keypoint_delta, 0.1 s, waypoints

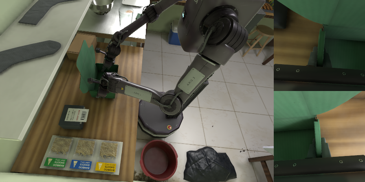R -170 794 674, -42 91 1, 2 0 100, 9. L -175 794 449, -42 91 0, 1 0 100, 9. Base. Camera 824, 8 85 53, 100 -10 0

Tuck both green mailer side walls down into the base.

R499499528502501504501501495 L500500528500500496500500505 B500500500
